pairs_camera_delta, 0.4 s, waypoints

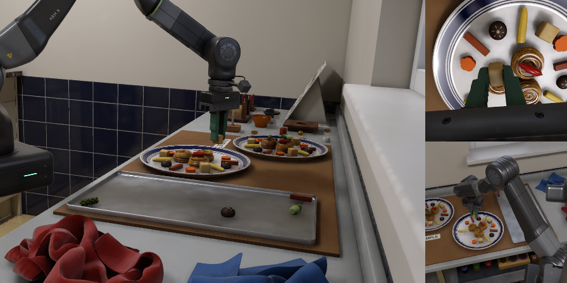R 14 -15 1246, -6 97 22, -69 12 -72, 18. Base. Camera 356, 6 -97 -22

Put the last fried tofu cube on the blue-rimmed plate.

position x=+3 y=+16 z=+78 rotation rx=+0.4 ry=+0.5 rz=+0.2 grip=-3 | base forward=+0 left=+0 turn_left=+0.0
